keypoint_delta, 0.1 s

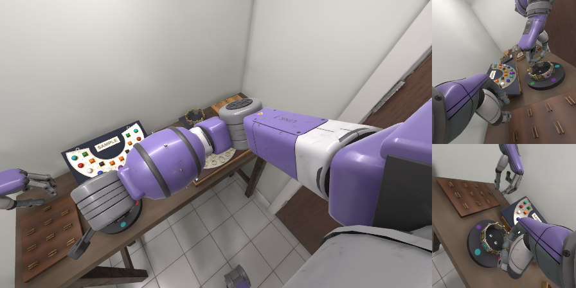R -245 460 156, 12 99 8, -83 5 55, 0, tips 18 36 106, 19 54 108, 6 44 65, -11 42 58. L -455 433 164, 12 98 16, -60 20 -78, 16, tips 15 -31 124, 24 -61 125, 6 -62 125, -10 -40 66. Base. Head -34 52. Camera 507, 0 79 62, 100 0 0

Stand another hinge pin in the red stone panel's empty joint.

R500504499501499500501499500t501503499i500497499m500500500r500500500 L500500500497501497503499504t500500500i500499500m500500500r500500500
